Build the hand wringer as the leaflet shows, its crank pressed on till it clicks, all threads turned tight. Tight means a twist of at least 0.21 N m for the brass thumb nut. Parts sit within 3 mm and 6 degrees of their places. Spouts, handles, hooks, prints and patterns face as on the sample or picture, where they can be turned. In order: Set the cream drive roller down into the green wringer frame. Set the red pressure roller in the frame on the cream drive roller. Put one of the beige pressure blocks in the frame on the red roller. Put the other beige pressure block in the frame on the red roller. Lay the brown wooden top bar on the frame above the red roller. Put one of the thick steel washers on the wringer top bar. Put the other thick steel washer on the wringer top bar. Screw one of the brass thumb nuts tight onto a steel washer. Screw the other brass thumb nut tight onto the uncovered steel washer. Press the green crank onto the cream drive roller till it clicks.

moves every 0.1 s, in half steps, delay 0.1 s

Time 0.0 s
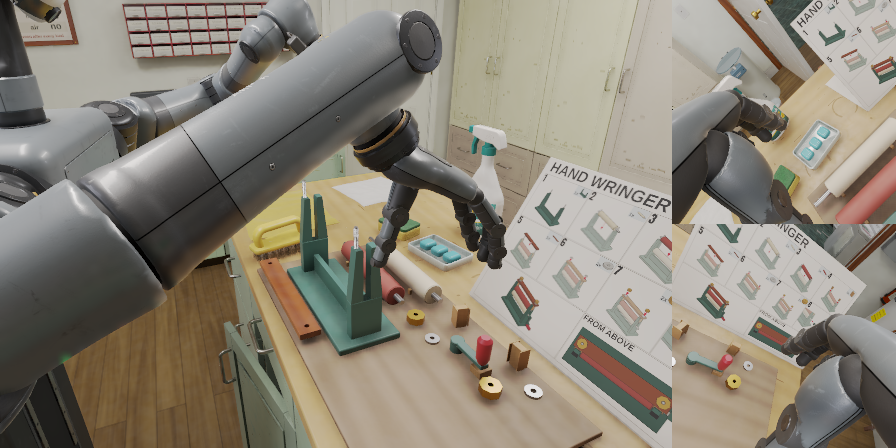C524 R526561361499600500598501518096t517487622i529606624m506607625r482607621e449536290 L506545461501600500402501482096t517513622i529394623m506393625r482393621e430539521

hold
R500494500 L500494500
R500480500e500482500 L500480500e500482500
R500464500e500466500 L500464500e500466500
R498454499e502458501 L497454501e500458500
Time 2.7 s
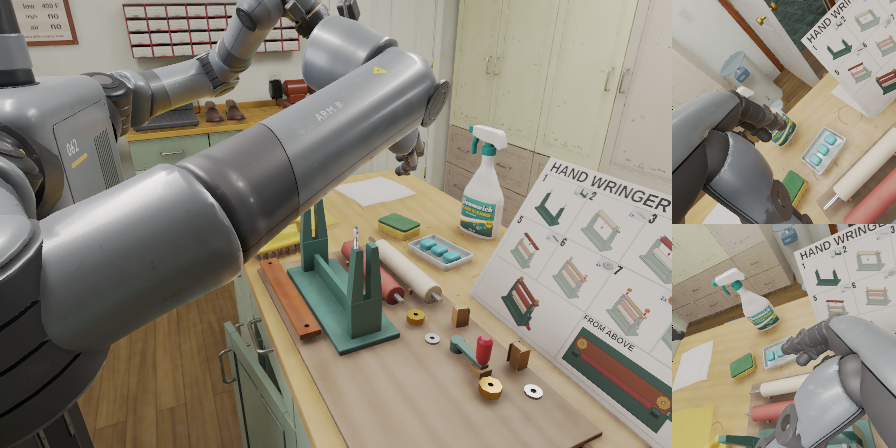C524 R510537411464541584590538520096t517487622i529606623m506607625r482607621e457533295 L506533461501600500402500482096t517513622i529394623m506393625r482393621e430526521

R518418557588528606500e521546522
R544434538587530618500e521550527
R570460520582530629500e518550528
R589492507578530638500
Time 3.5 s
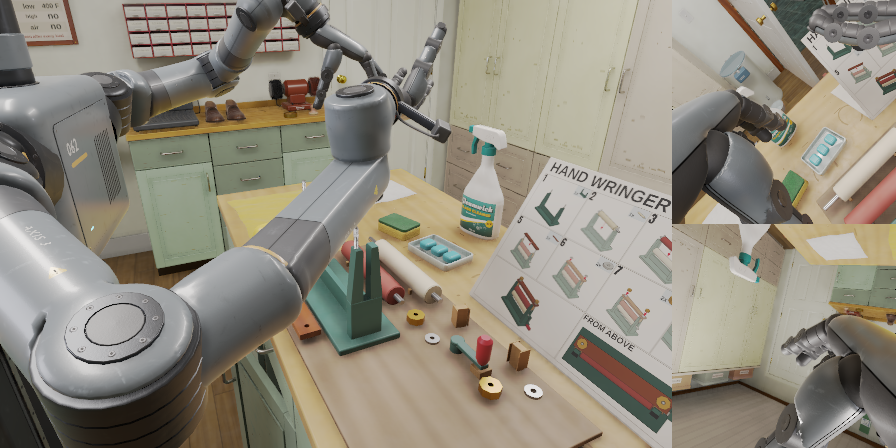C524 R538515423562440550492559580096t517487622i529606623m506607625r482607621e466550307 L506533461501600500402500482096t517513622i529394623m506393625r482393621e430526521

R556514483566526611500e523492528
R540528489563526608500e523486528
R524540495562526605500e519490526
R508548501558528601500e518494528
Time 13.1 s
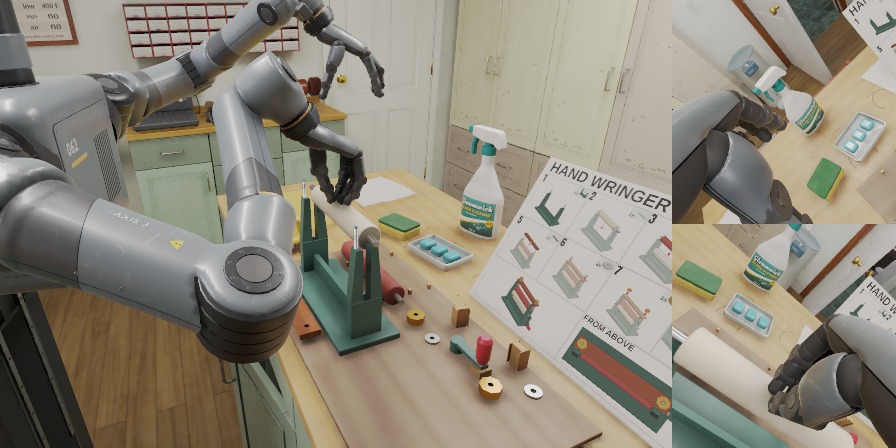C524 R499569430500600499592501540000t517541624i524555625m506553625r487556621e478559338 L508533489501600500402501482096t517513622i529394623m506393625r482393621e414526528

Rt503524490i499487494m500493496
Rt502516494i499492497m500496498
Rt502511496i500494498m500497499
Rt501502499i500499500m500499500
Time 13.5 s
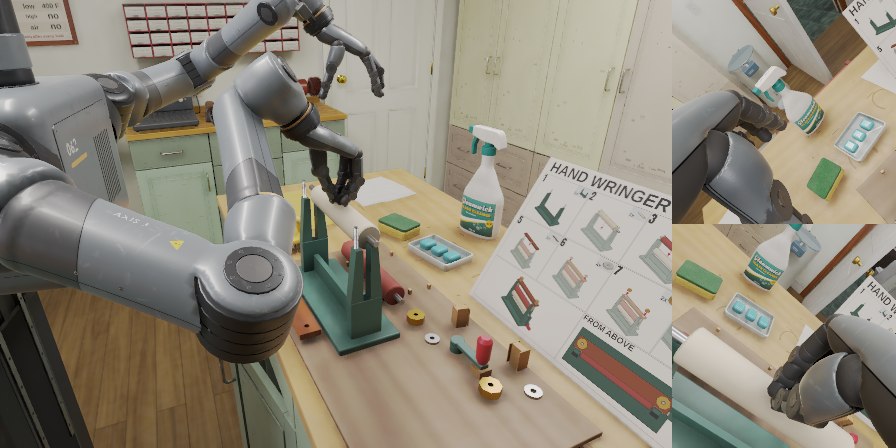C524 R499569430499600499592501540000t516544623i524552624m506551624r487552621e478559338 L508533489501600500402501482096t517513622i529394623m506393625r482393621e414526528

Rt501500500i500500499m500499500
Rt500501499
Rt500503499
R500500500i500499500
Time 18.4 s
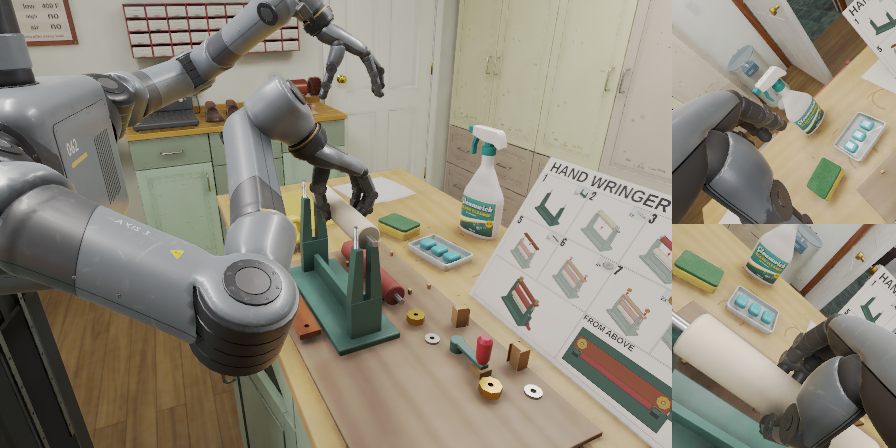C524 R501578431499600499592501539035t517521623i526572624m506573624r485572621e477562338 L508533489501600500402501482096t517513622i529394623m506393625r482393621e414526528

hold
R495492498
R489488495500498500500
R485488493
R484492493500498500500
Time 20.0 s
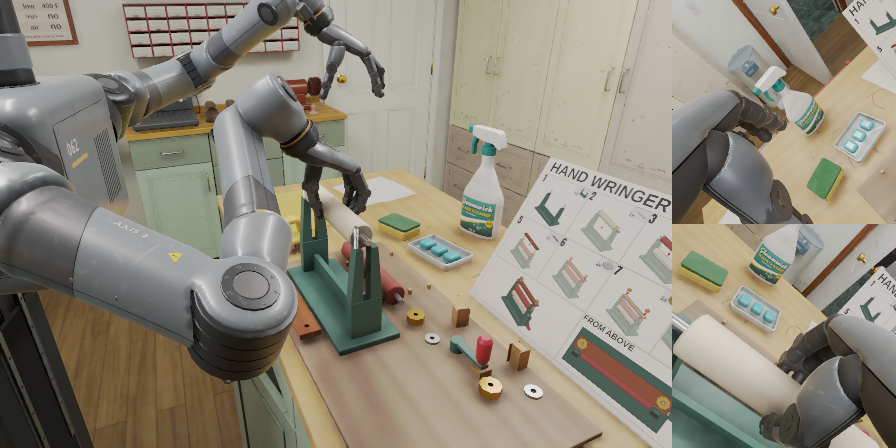C524 R498576430499600499592501540035t517521624i526572624m506572625r485572621e477562337 L508533489501600500402501482096t517513622i529394623m506393625r482393621e414526528

hold
R498504499
R498514499
R498526499
R498536499
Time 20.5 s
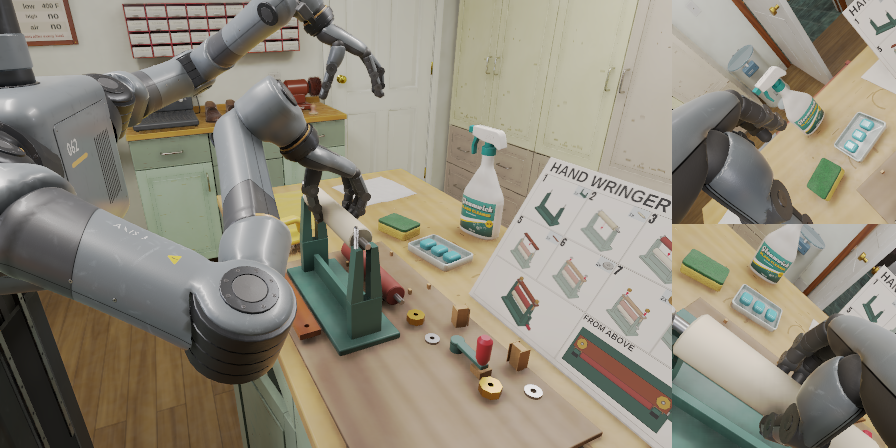C524 R498578430499600499592501540035t517521624i526572624m506572625r485572621e476563336 L508533489501600500402501482096t517513622i529394623m506393625r482393621e414526528

R498546499
R499550497e489514486
R498552499i498477493m500487495r500495499e489514486
R500552500e489516491
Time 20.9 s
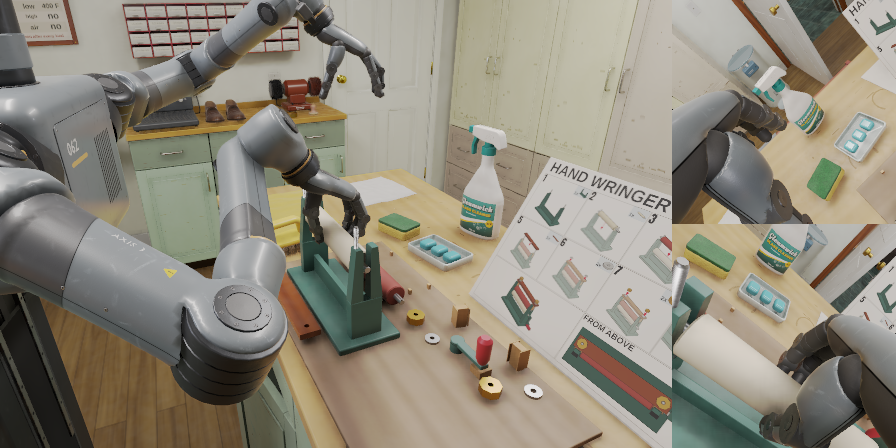C524 R498589430499600499592501540035t517521624i526572624m506572625r485572621e474567334 L508533489501600500402501482096t517513622i529394623m506393625r482393621e414526528

R500546500e489516491
R498536499e490514493
R498524499e494508495
R498514499
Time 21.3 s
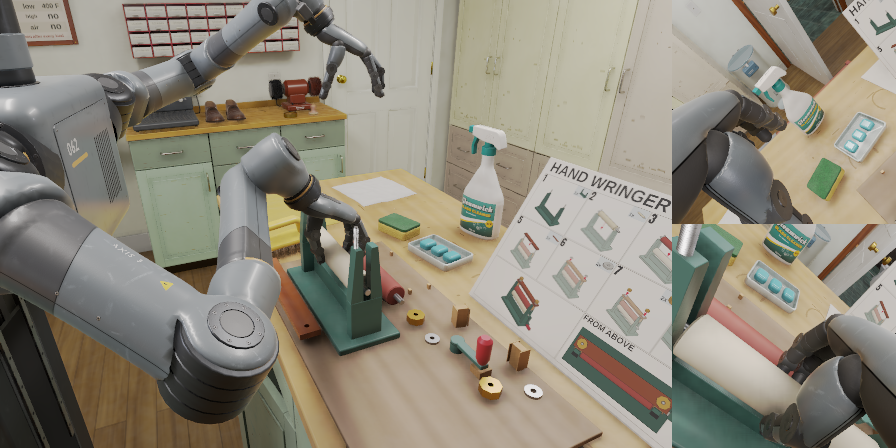C524 R498600430499600499592501540035t517521624i526572624m506572624r485572621e471571332 L508533489501600500402501482096t517513622i529394623m506393625r482393621e414526528

R498504499
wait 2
R500500500t503532489i499482495m500490497r500496499
R500502500t501511498i500494499m500497499r500499500
R498500499t500499500i500501500m500501500r500501500
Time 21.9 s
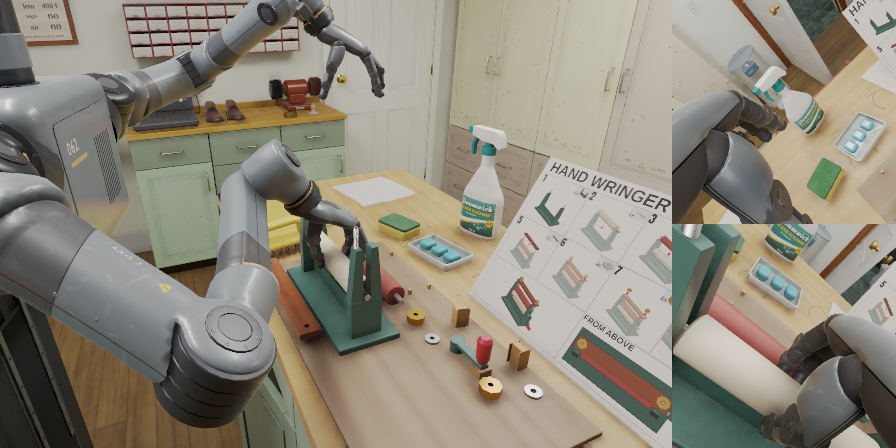C524 R498601430499600499592501540035t517521624i526572624m506572624r485573621e471571331 L508533489501600500402501482096t517513622i529394623m506393625r482393621e414526528

Rt500499500i500501500m500501500r500501500
Rt500499500i500502500m500502500r500502500
R500498500t500499500i500502500m500502500r500503500
R500488500t500494500i501505500m500505500r499506500
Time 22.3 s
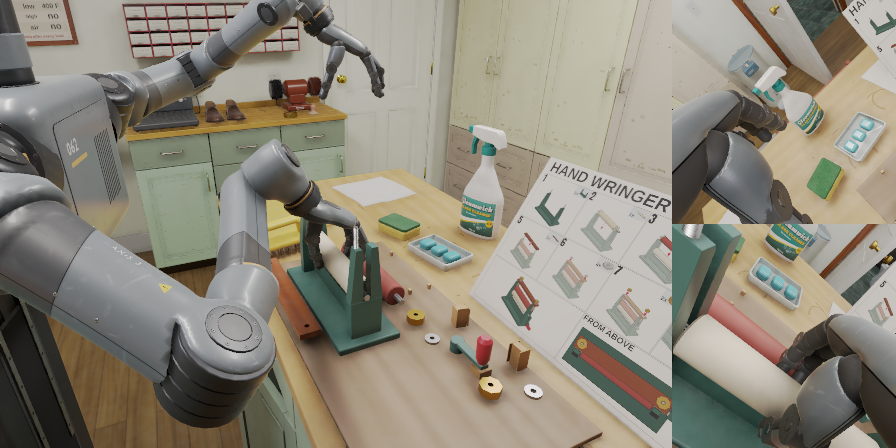C524 R497601430499600499592501540040t517518624i526575625m506575624r485575621e471571332 L508533489501600500402501482096t517513622i529394623m506393625r482393621e414526528

R500476500t500491499i501507500m500507500r499507500
R506460507503500503500t500495500i500505500m500504500r500504500
R517450516506500505500t500499500i500501500m500501500r500501500
R538466537514500513500
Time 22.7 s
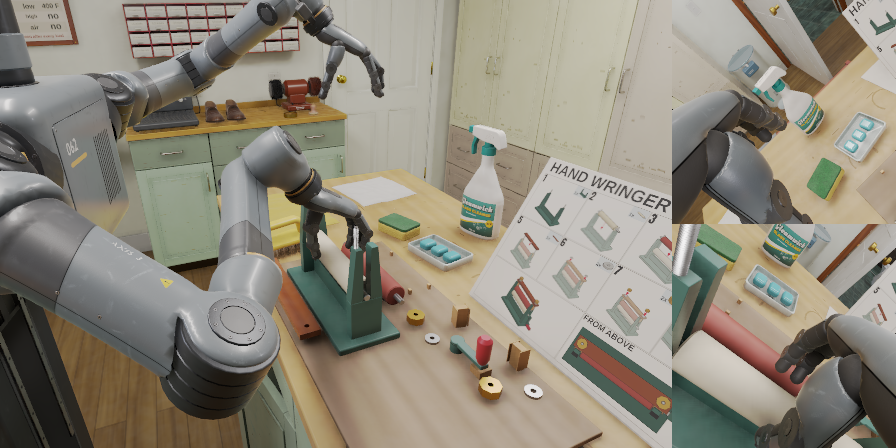C524 R498595431498600501592502540053t517511623i527581625m506581624r484581621e472570333 L508533489501600500402501482096t517513622i529394623m506393625r482393621e414526528

R555494558520500518500t500502500
R560528562524500520500t500501500
R555552558522500519500
R544562544518500515500
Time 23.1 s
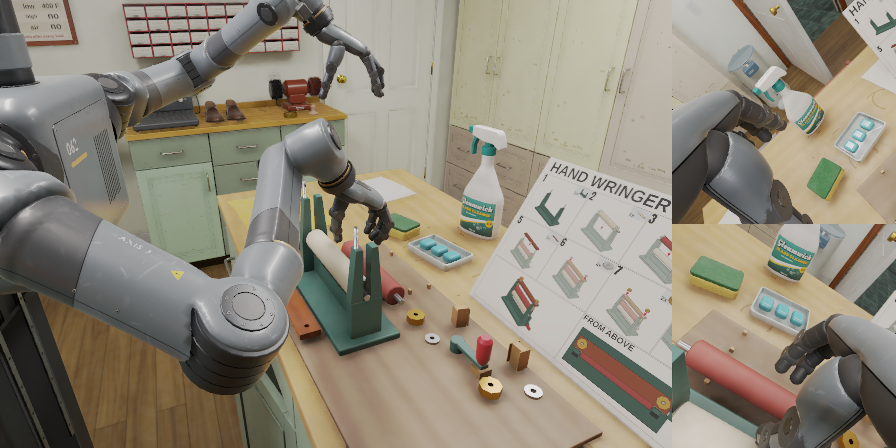C524 R509596443485598515591508541051t517513623i527581625m506580624r484581621e473570340 L508533489501600500402501482096t517513622i529394623m506393625r482393621e414526528

R530560531514500508500e493516516
R518546519509500504500
R510526511505502502500
R504512506
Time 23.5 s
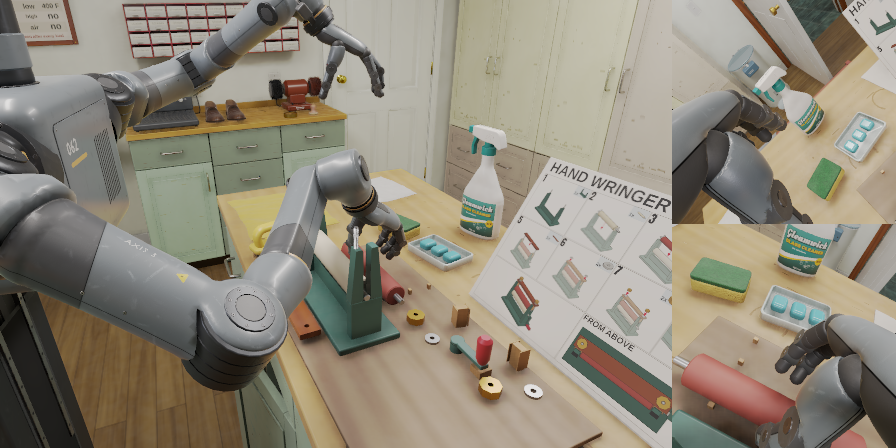C524 R515606449478595523590511542051t517513623i527580625m506580624r484581621e472573344 L508533489501600500402501482096t517513622i529394623m506393625r482393621e414526528

R501506503
R500504500500500500500
hold
hold
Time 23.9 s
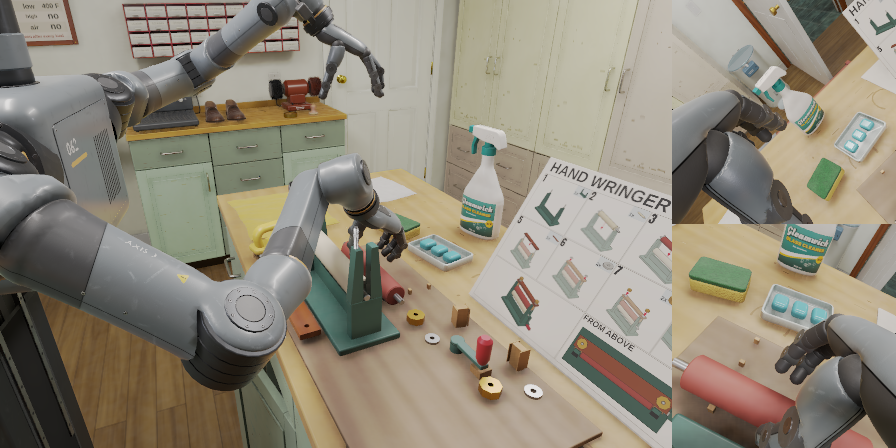C524 R515608450478595523591511541051t517513623i527580625m506580624r484581621e472574345 L508533489501600500402501482096t517513622i529394623m506393625r482393621e414526528

hold
R501512498
R503526499
R503534499
R501536498
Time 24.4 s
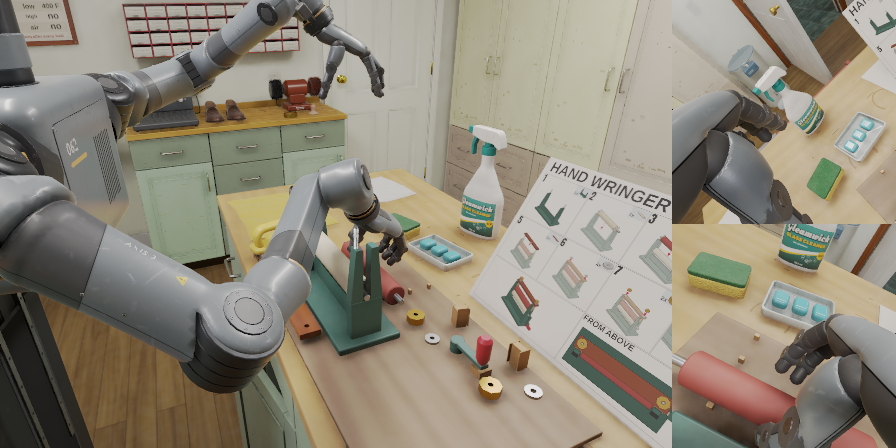C524 R516611450478595523590511541051t517513623i527580625m506580624r484581621e471576345 L508533489501600500402501482096t517513622i529394623m506393625r482393621e414526528

R500532500
R499524502
R500514500
hold
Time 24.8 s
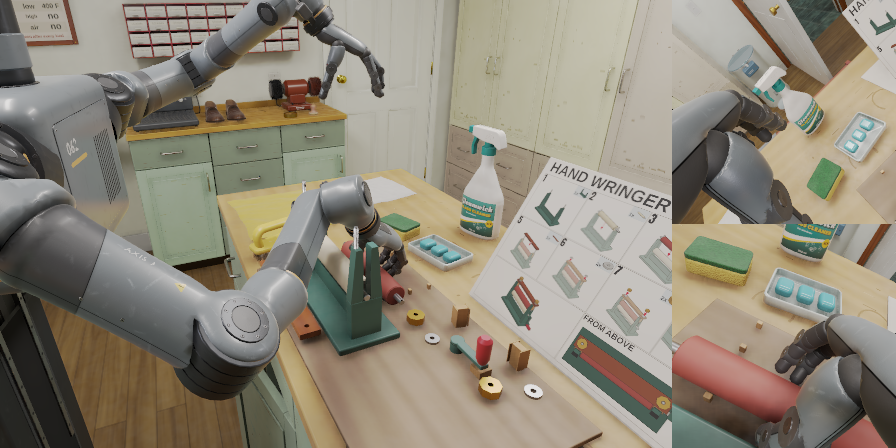C524 R516618450478595523591511541051t517513623i527580625m506580624r484581621e469578345 L508533489501600500402501482096t517513622i529394623m506393625r482393621e414526528

hold
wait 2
Rt500503500i500497500m500497500r500497500
Rt500505500i500495500m500495500r500495500
Rt500505500i500495500m500495500r500495500
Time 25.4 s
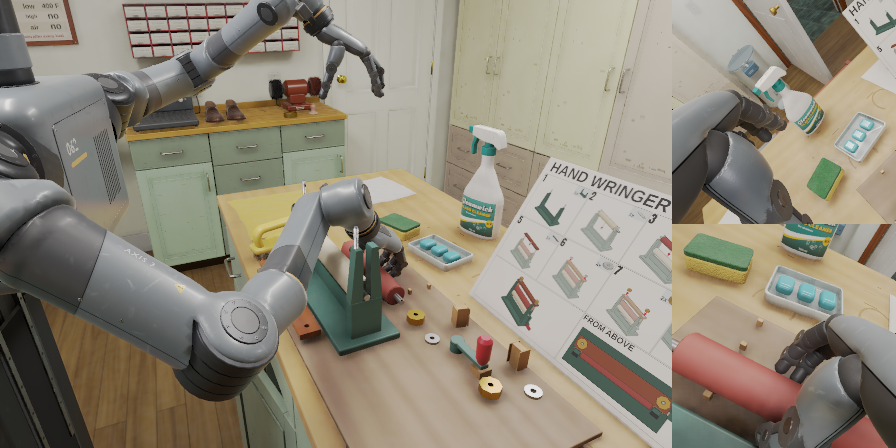C524 R516618450478595523591511541048t517514624i526579625m506579625r485579621e469578345 L508533489501600500402501482096t517513622i529394623m506393625r482393621e414526528

Rt500504500i500495500m500495500r500495500
Rt500504500i500495500m500495500r500495500
Rt500504500i500495500m500495500r500495500
Rt500506499m500499499r500495500
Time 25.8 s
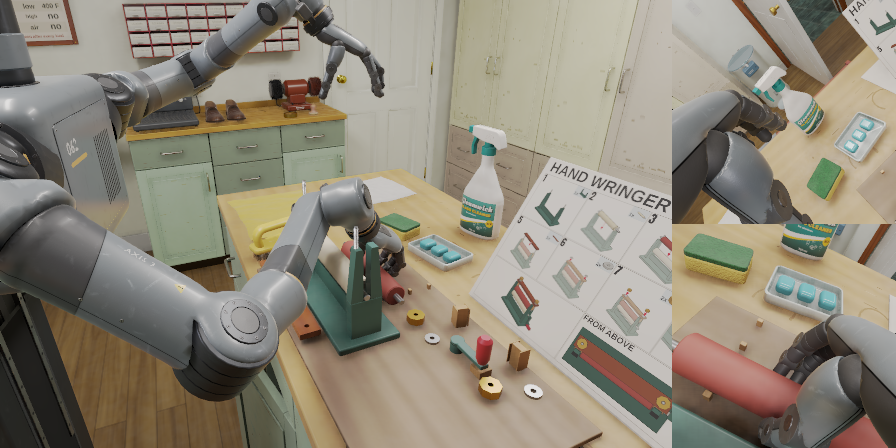C524 R516618450478595524591511541038t517518624i526573625m506573625r485572621e469578345 L508533489501600500402501482096t517513622i529394623m506393625r482393621e414526528

Rt502523495i499488497m500495498
Rt504537487i498480494m500490496r500494499
Rt504541485i498478493m500489497r501493498
Rt504541484i498476492m500487496
hold
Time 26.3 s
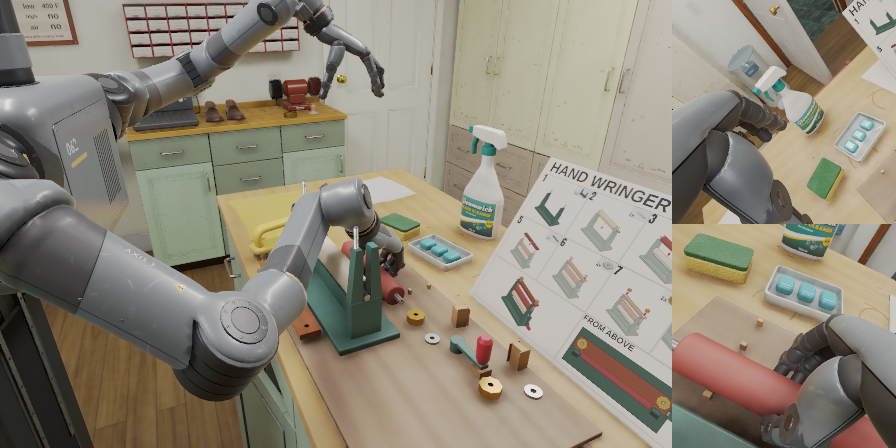C524 R516618450478595523590511541035t517521623i526572625m506572624r485571621e469578345 L508533489501600500402501482096t517513622i529394623m506393625r482393621e414526528

Rm500487496
Rt505541484
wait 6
R500486500
R500468500
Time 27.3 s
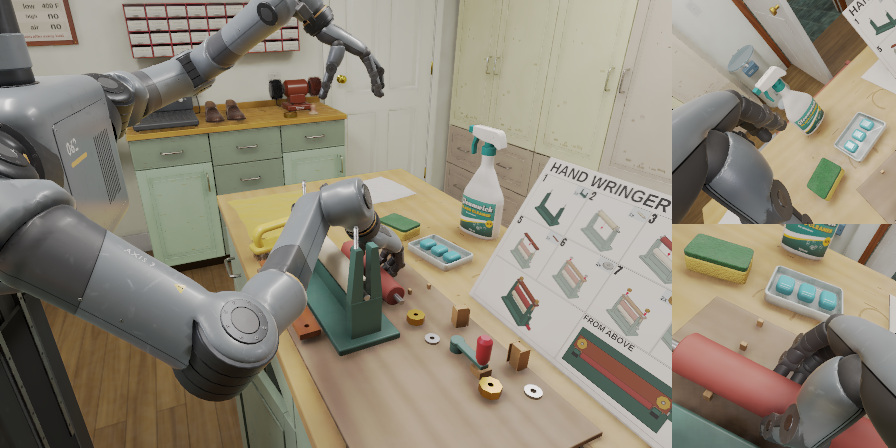C524 R516618450478595524590511541035t517521623i526572624m506572624r485571621e469578345 L508533489501600500402501482096t517513622i529394623m506393625r482393621e414526528

R499438497
R494412493
R490394489e522464490
R486386483e524458487
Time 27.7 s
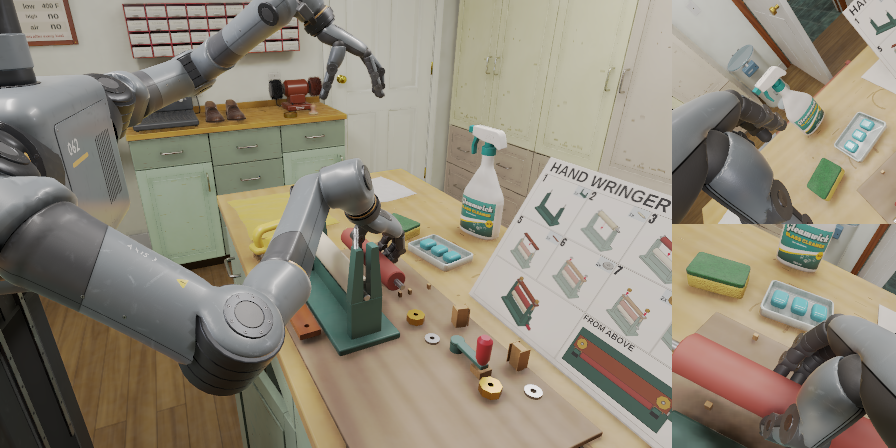C524 R516607449478595524591511541035t517521623i526572624m506572624r485571621e471574344 L508533489501600500402500482096t517513622i529394623m506393625r482393621e414526528

R485384480e522458490
R483384479e520458494
R476394471e516464485
R467410457
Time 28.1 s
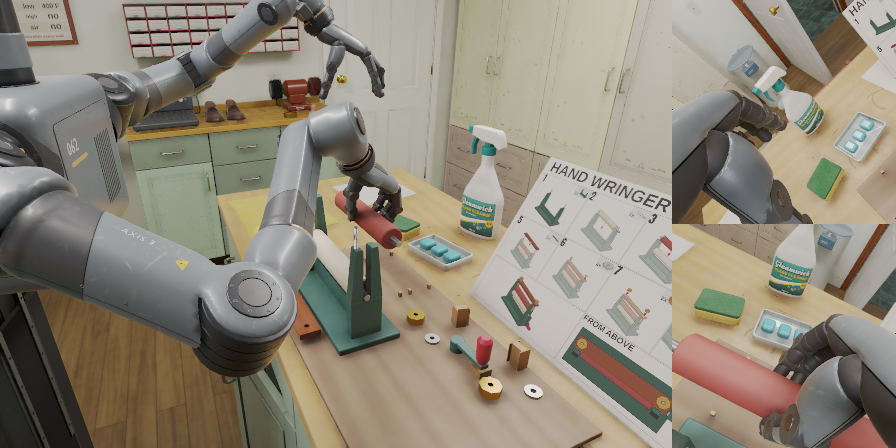C524 R513583445478595524591511541035t517521623i526572624m506572624r485571621e476566342 L508533489501600500402500482096t517513622i529394623m506393625r482393621e414526528

R455446440
R447478432
R457496445
R475498467
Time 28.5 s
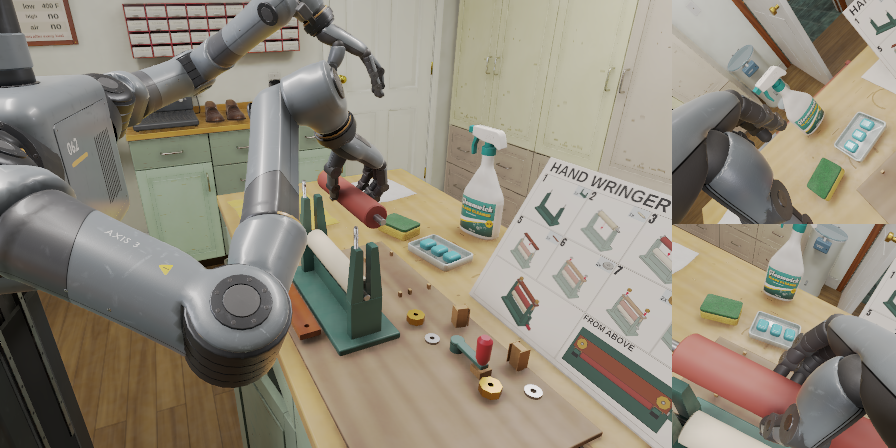C524 R504571434478595524591510541035t517521624i526572624m506572624r485571621e475564333 L508533489501600500402501482096t517513622i529394623m506393625r482393621e414526528

R489500486
R495500496
hold
hold
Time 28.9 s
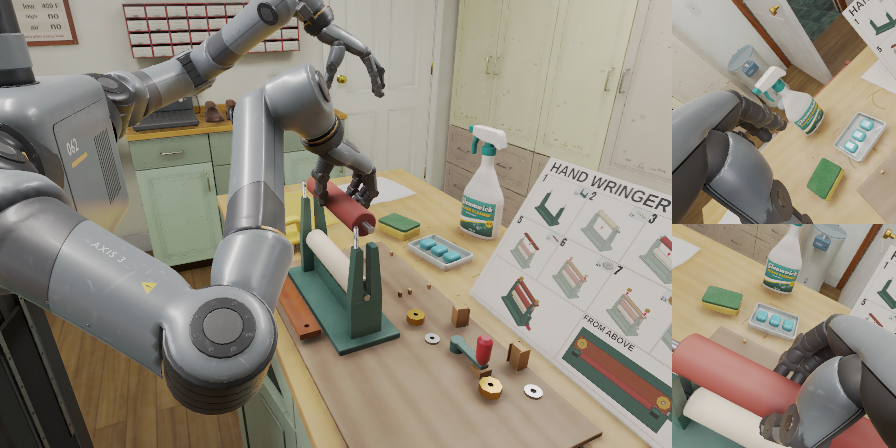C524 R500571430478595524591511541035t517520624i526572624m506572624r485571621e473565329 L508533489501600500402501482096t517513622i529394623m506393625r482393621e414526528

hold
hold
R498496499
R497496501
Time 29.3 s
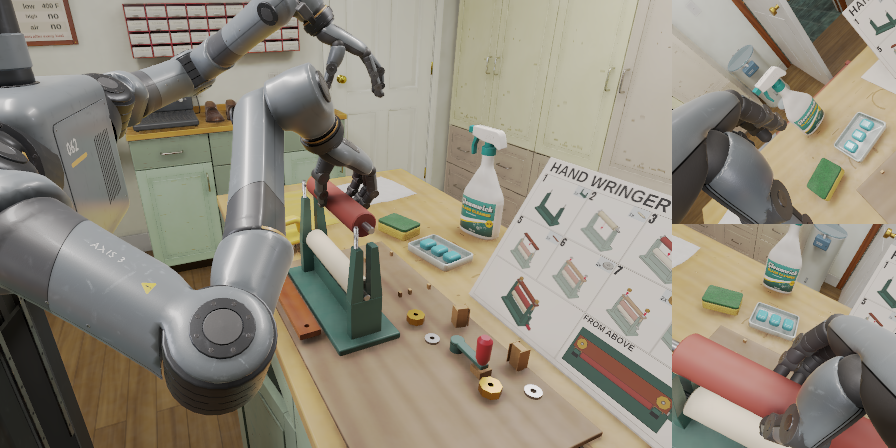C524 R500571429478595523590511541035t517520624i526572624m506572624r485571621e473565329 L508533489501600500402501482096t517513622i529394623m506393625r482393621e414526528

hold
R498496499
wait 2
R496504498
R493512497
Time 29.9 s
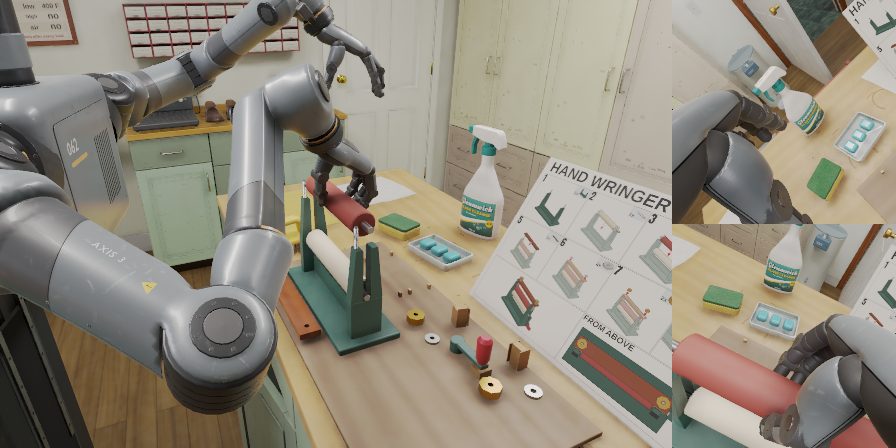C524 R500571430478595523590511541035t517520624i526572624m506572624r485571621e473565329 L508533489501600500402501482096t517513622i529394623m506393625r482393621e414526528

R494518495502500501500
R495522496
R496526498
R498528499
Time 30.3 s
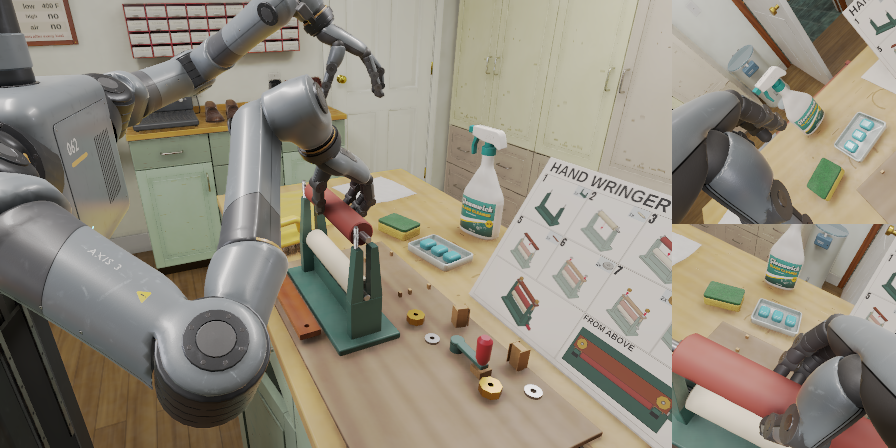C524 R498576429477594524590511541035t517520624i526572624m506572624r485571621e470569327 L508533489501600500402501482096t517513622i529394623m506393625r482393621e414526528

R500534500
R500544500
R498540499
R499532497
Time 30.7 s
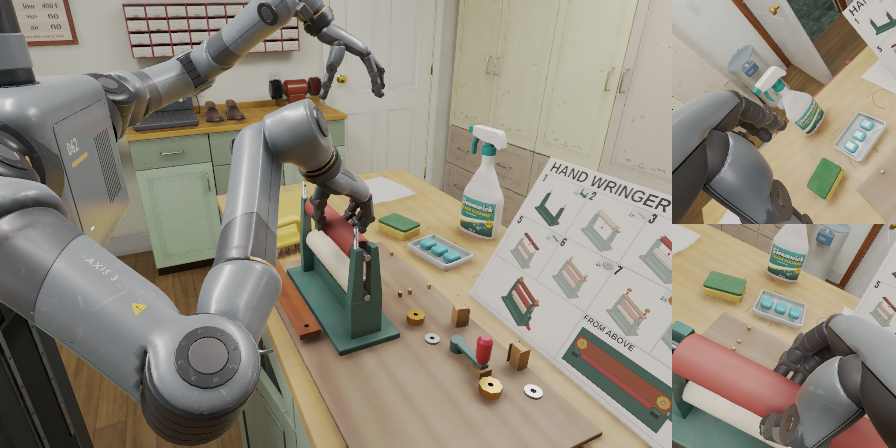C524 R498585429477594524590511541035t517520624i526572624m506572624r485571621e467572325 L508533489501600500402501482096t517513622i529394623m506393625r482393621e414526528

R499522497
R498514499
R499504502
R500498500
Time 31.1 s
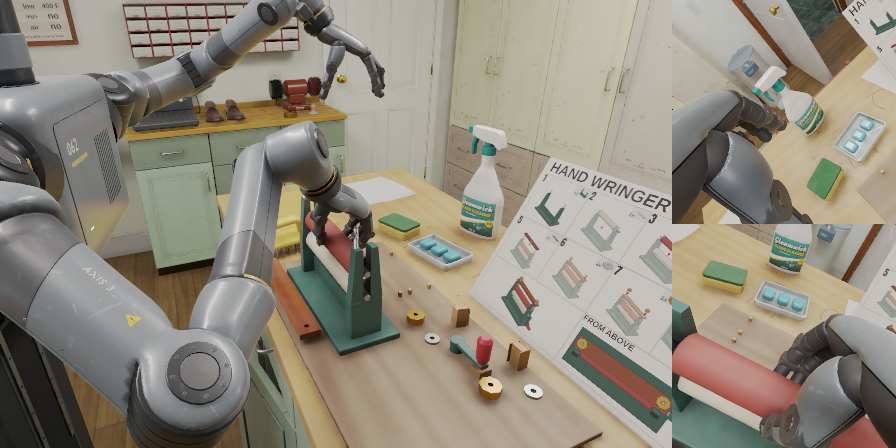C524 R498590429477594524590511541035t517520624i526572624m506572624r485571621e466574324 L508533489501600500402501482096t517513622i529394623m506393625r482393621e414526528

Rt506542484i498477493m500488497
hold
R498500499t504532490i499482496m500491498r500495499
Rt501511498i500494499m500497499r500498500
Rt500499500i500501500m500500499r500501500
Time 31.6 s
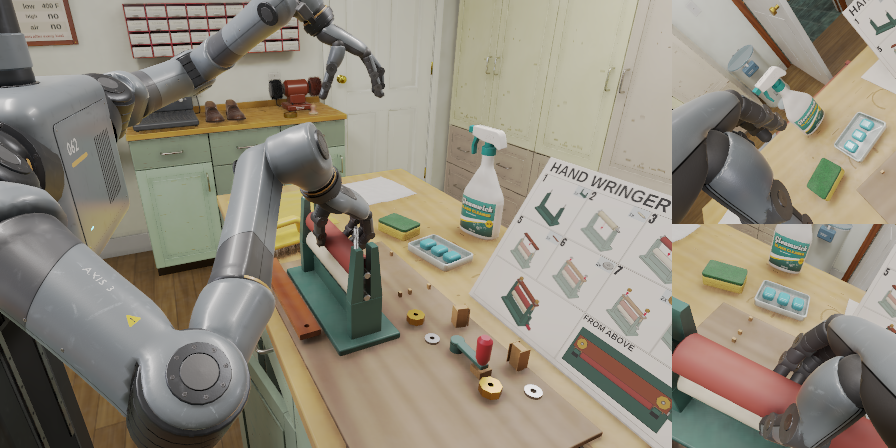C524 R498590429478594524590511541035t517520624i526572625m506572625r485571621e466574324 L508533489501600500402501482096t517513622i529394623m506393625r482393621e414526528

Rt500499500m500501500r500501500
Rt500499500i500502500m500502500r500502500
Rt500499500i500502500m500502500r500503500
R500498500t500494500i501505500m500506500r499506500
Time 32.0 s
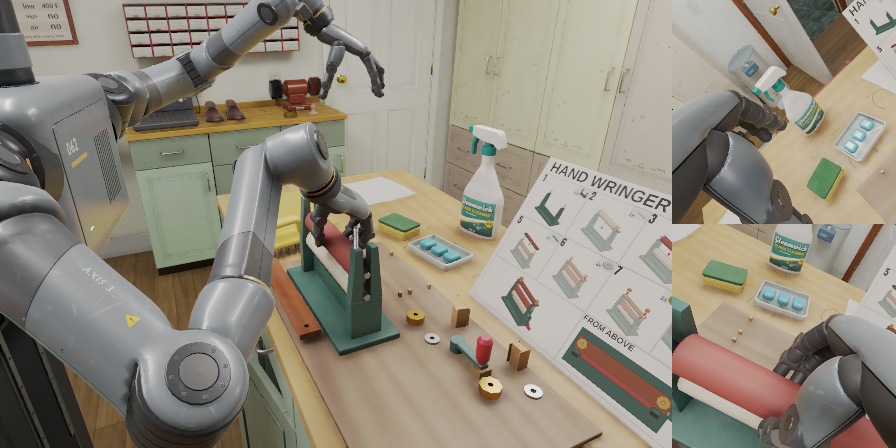C524 R498590429478594524590511541040t517518624i526574625m506574625r485572621e466574324 L508533489501600500402501482096t517513622i529394623m506393625r482393621e414526528

R500490500t500492500i501508500m500508500r499508500
R500482500t500495500i501506500m500505500
R498468499t500499500i500501500m500501500r500503500
R498458499t500501500
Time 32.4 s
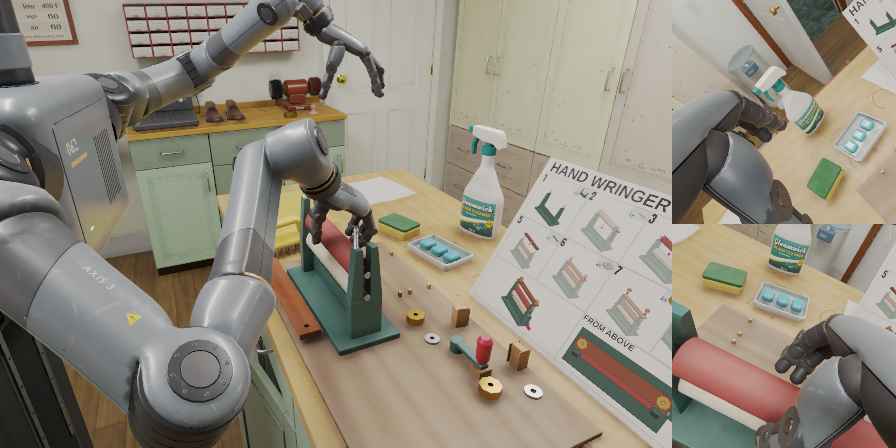C524 R498588429478594524590511541054t517511624i527582625m506581625r484580621e466573325 L508533489501600500402501482096t517513622i529394623m506393625r482393621e414526528

R500462500t500502500
R499474502
R500486500
hold
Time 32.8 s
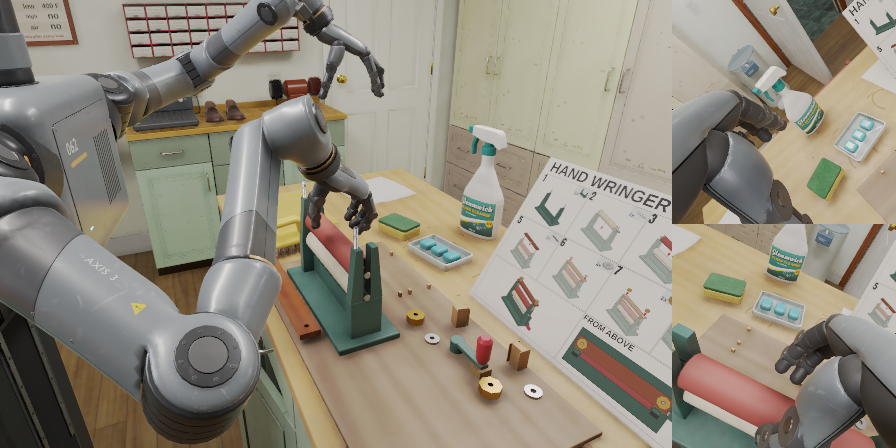C524 R498580429478594524590511541051t517513624i527580625m506580625r484581621e469570326 L508533489501600500402501482096t517513622i529394623m506393625r482393621e414526528

hold
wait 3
Rt500497500i500504500m500496498r500499499
Rt500490501i501512502m500482489r501485494
Rt500481500i502518501m500470472r503466477
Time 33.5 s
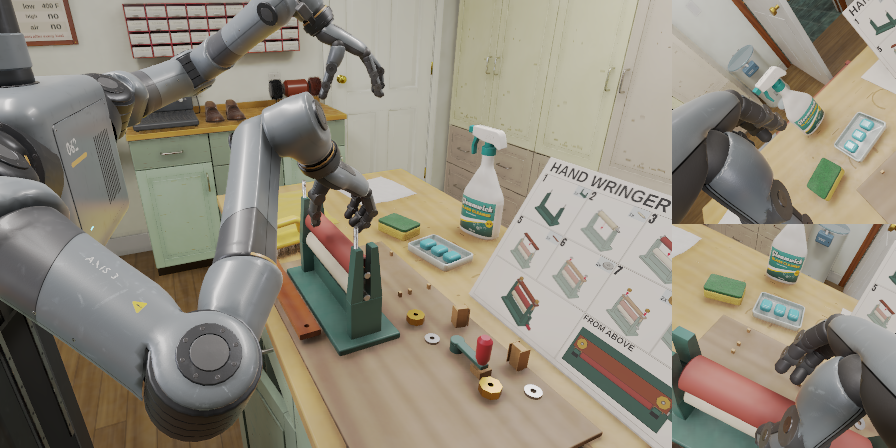C524 R498580429477594524590511541051t517513624i527581625m506579624r484580621e469570326 L508533489501600500402501482096t517513622i529394623m506393625r482393621e414526528

Rt500479498i502519498m500470460r502464459
Rt500485497m500485467r501477458
Rt500492498m500494480
Rr500498489
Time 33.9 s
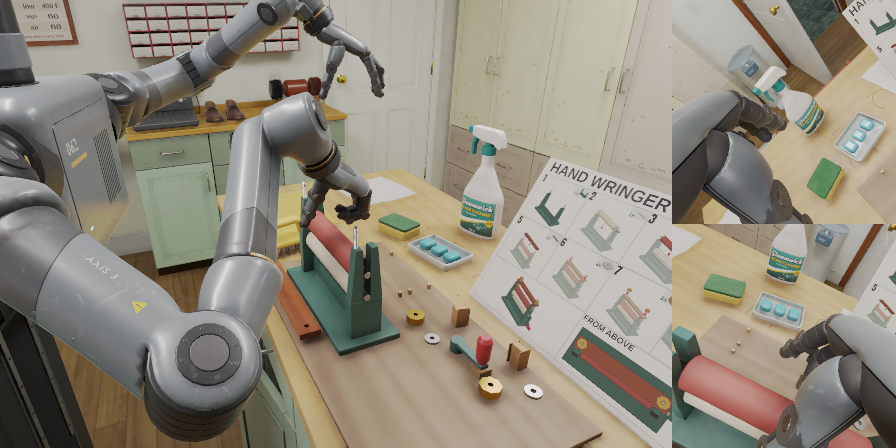C524 R498580429477594524590511541067t517491623i529603624m506545584r487541581e469570326 L508533489501600500402501482096t517513622i529394623m506393625r482393621e414526528

Rm500499496r500500494
Rr500501496
R501500498t501502501i500498501
R511500496500502500500t500508502i499492501
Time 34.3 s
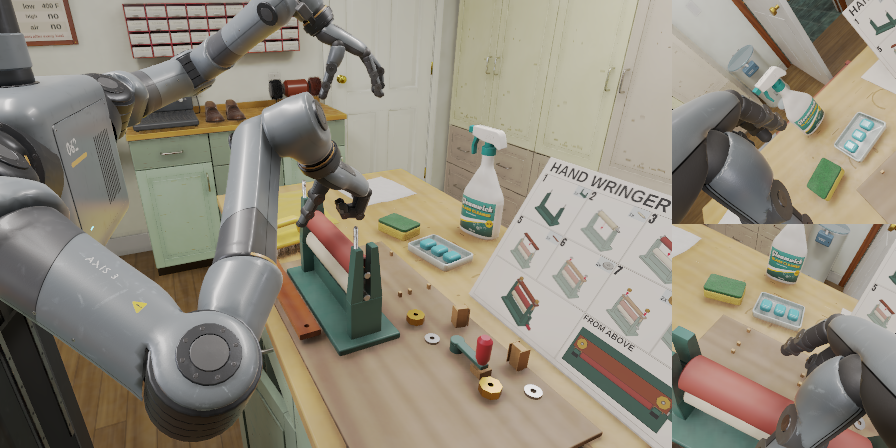C524 R498580429477594524590511541071t517487622i529605624m506544575r487540568e469570326 L508533489501600500402501482096t517513622i529394623m506393625r482393621e414526528

R524500491497506501500t500511502i499489501e506488496
R545500483497510503500t500510501i499488500
R566500475496516505500t500511500i499489500
R583500467494520504500t500510500i499489500
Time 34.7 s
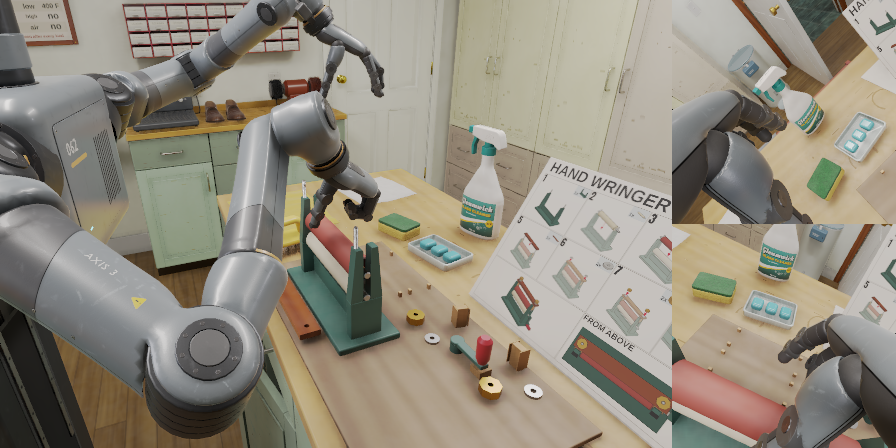C524 R506580426477594524592513536052t517499624i528591625m506544575r487540567e470568326 L508533489501600500402501482096t517513622i529394623m506393625r482393621e414526528

R592502462494522504500t500510500i499489500
R594512461494522504500t500511500i500496500
R592524462493522506500i500495500
R588538465494522504500t500506500i499490499m500500499r500500499
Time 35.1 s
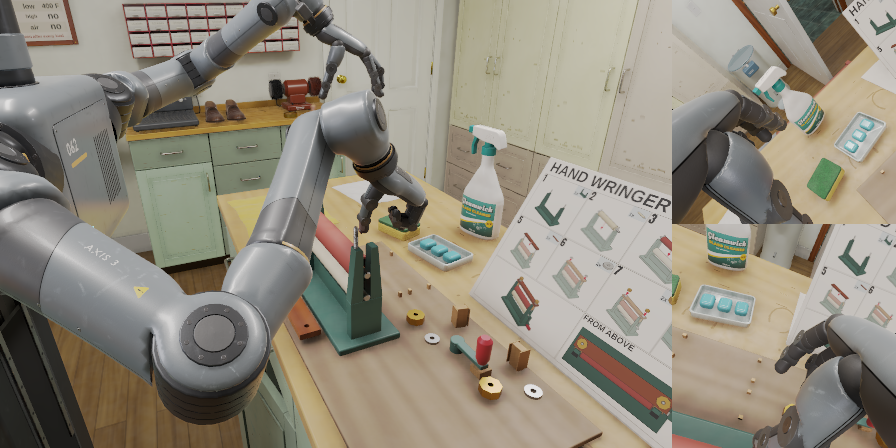C524 R523581419477595523596518522035t517510624i527580625m506544575r487540567e472565327 L508533489501600500402501482096t517513622i529394623m506393625r482393621e414526528

R582554469495520502500t500497500i500498500m500500501
R574566472495518502500t500498500i500499500m500500501
R567570473495516502500t500501499i501503500
R559568476497514503500
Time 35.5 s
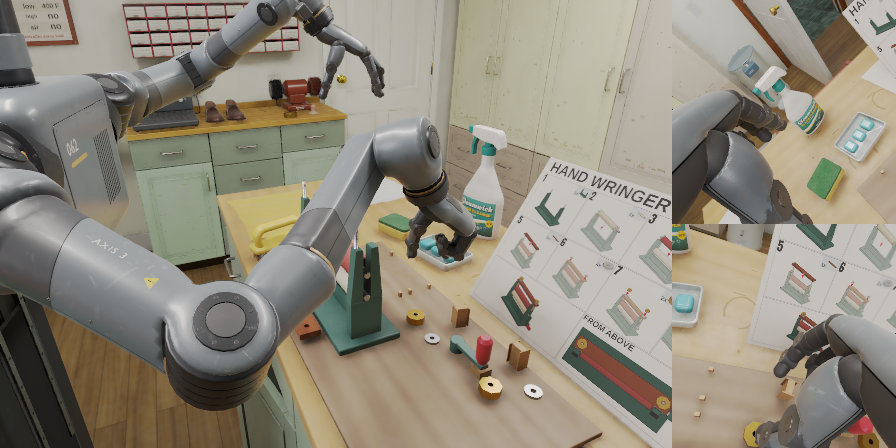C524 R541592412477595522597522507031t517513624i526576625m506544575r487540566e474565330 L508533489501600500402501482096t517513622i529394623m506393625r482393621e414526528

R548560480497512501500t500502500m500500499
R532544488498508499500
R519526493498504499500
R508512497498502499500
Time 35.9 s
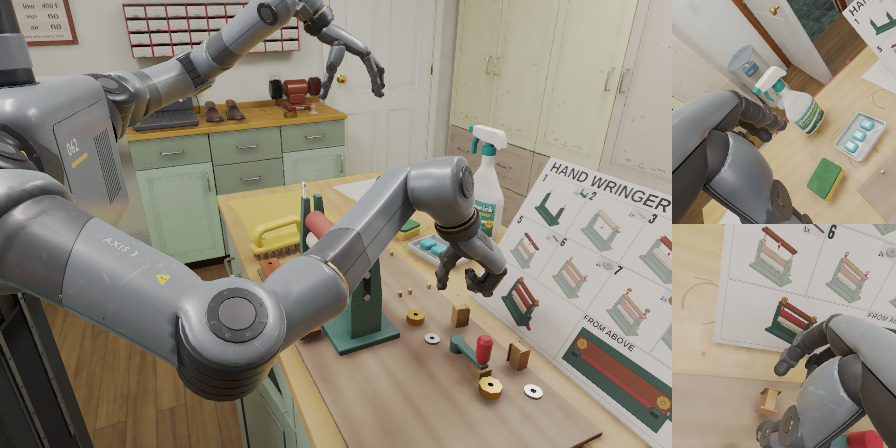C524 R552606407477595522597524497029t517515624i526577625m506544575r487540566e474566335 L508533489501600500402501482096t517513622i529394623m506393625r482393621e414526528

R503504499
hold
hold
R500510500500502500500t500503500i500498500
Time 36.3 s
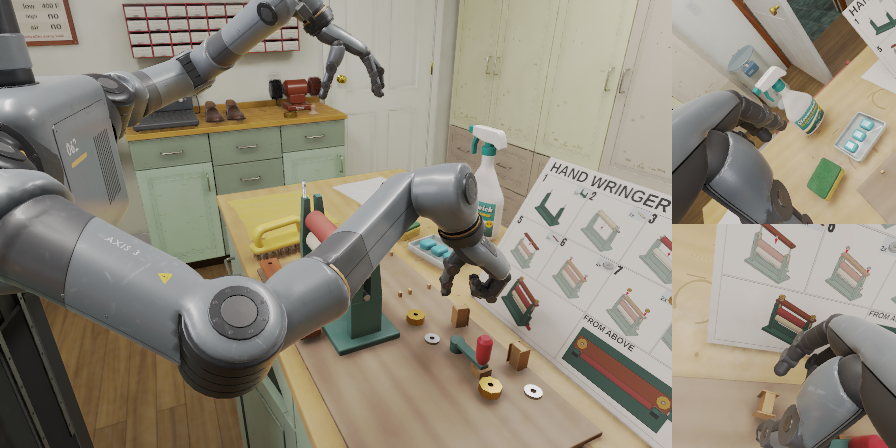C524 R552607407478595521597524497028t517515624i526577625m506544575r487540566e474567335 L508533489501600500402501482096t517513622i529394623m506393625r482393621e414526528

R498522499t500505500i500495500e497502497
R498532499
R500532500t500504500i500496500
R500528500t500504500i500496500
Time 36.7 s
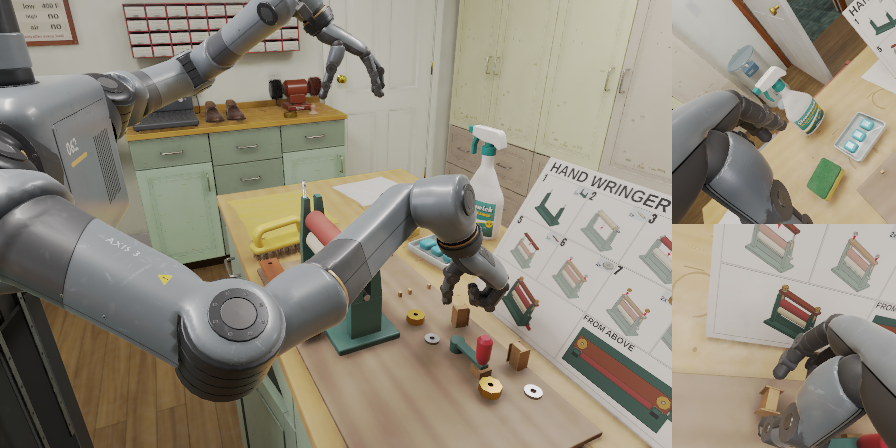C524 R552612407478595521597524496022t517520624i526572625m506544575r487540566e474567335 L508533489501600500402501482096t517513622i529394623m506393625r482393621e414526528

R500522500t500504500i500496500
Rt500505500i500496500
Rt500505500i500496500
Rt500505500i500496500
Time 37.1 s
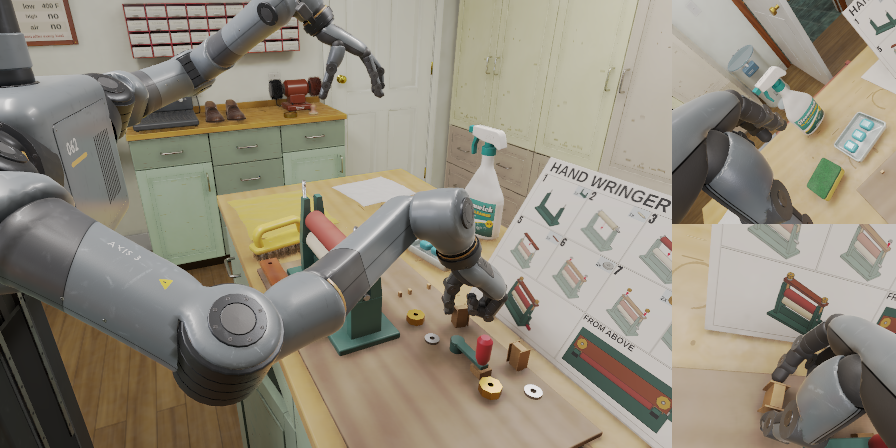C524 R552616407478595522597524496014t517525624i525568625m506544575r487540566e473569335 L508533489501600500402501482096t517513622i529394623m506393625r482393621e414526528

Rt500505500i500496500
Rt500505500i500495500
Rt500503499i500497499
Rt500508497i499493497m500500498r500500498
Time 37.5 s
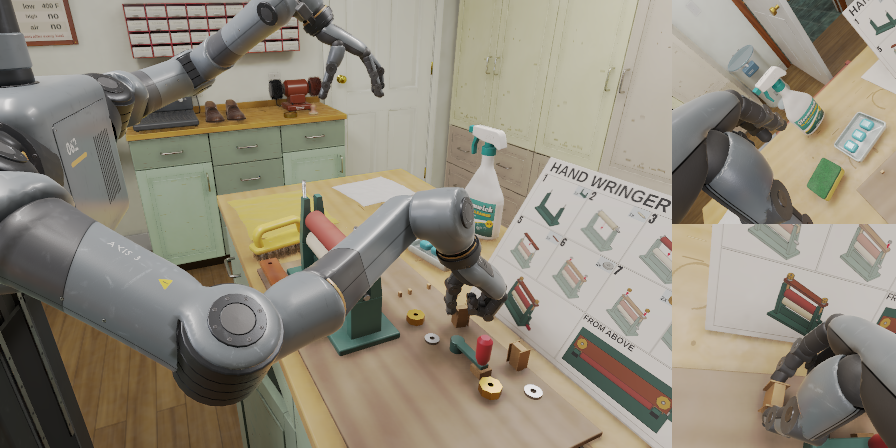C524 R552615407478595522597524496010t517528624i525565625m506544575r487540566e473569335 L508533489501600500402501482096t517513622i529394623m506393625r482393621e414526528

Rt501513496i499488496m500500497r500500497
Rm500500497r500500497
Ri499488496m500500497r500500497
Rt503511497m500500497r500500497
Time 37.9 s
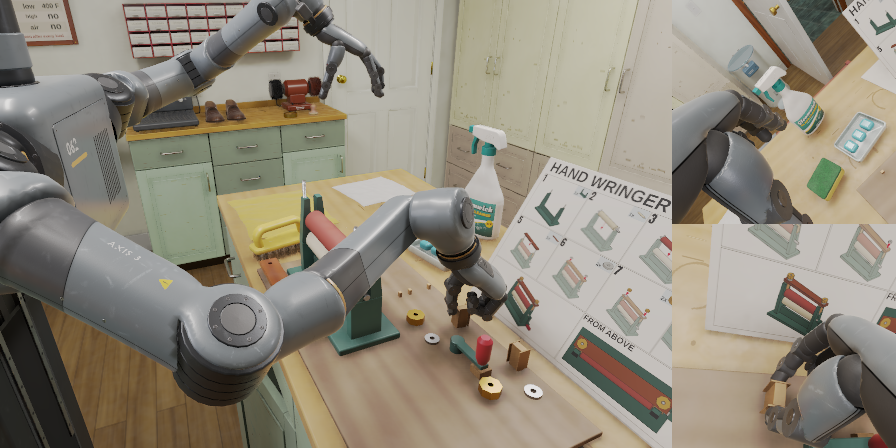C524 R552615407478595522597524496008t515530623i525564625m506544571r487540563e473569335 L508533489501600500402501482096t517513622i529394623m506393625r482393621e414526528

R500488500m500500497r500500497
R497474501500498500500
R487452509500490500500m500500497r500501497
R473434521500478500500
